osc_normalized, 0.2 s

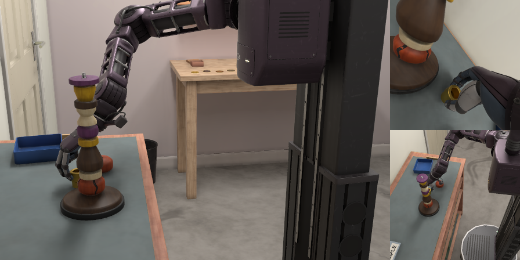R 500 -85 907, 0 0 -100, 95 32 0, 29, tips 12 19 104, 20 60 105, 5 61 105, -8 35 48, -18 35 43. Base. Camera 477 1033 1359, -22 -93 -30, -97 23 0

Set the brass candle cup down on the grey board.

[-0.001, -0.003, 0.000, 0.000, 0.000, 0.000, 0.18, 0.001, -0.068, 0.012, 0.002, 0.042, 0.004, 0.000, 0.044, 0.006, 0.000, -0.006, 0.001, 0.000, 0.000, 0.000, 0.000, 0.000, 0.000]
